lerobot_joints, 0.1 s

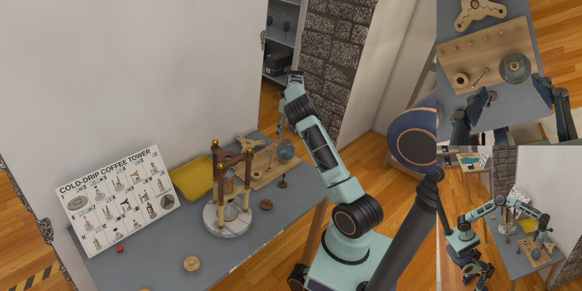R joints 27 54 -49 64 39 78 -49, 425 -477 965, -1 1 -100, -36 -93 -1, 88. Torso joints 331. Base. Camera 62 721 1846, 42 -66 -62, -85 -53 -1
{"j1.pos": 26.6, "j2.pos": 54.5, "j3.pos": -49.0, "j4.pos": 63.8, "j5.pos": 38.7, "j6.pos": 78.0, "j7.pos": -49.5, "grip.pos": 64, "t1.pos": 331.2, "forward.pos": 0.0, "left.pos": 0.0, "turn_left.pos": 0.0}

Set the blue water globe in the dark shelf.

{"j1.pos": 29.2, "j2.pos": 56.4, "j3.pos": -48.2, "j4.pos": 61.1, "j5.pos": 39.3, "j6.pos": 77.4, "j7.pos": -49.7, "grip.pos": 64, "t1.pos": 331.3, "forward.pos": 0.1, "left.pos": 0.0, "turn_left.pos": 0.0}
